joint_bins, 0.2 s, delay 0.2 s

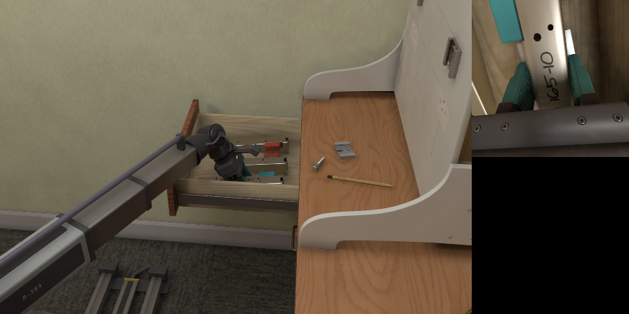R joints 29 177 177 -28 -76 -115, 711 -455 41, 0 -51 -86, -100 0 0, 42. Torso joints 315. Camera -577 -587 1051, 81 10 -58, 11 -99 -1

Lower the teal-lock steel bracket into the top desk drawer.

128 128 128 128 128 128 162 128
